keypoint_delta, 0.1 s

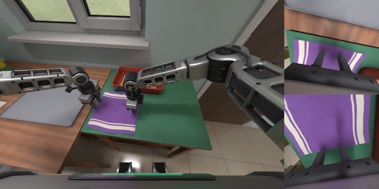R -39 465 268, 0 100 -1, 15 0 99, 41. L -261 466 303, 0 100 0, 15 0 99, 41. Base. Head 0 51. Camera 1301, 0 78 62, 100 0 0

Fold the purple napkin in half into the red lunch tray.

R500518499500499501500499501 L499518500501500500501500500 B500500500 E501500
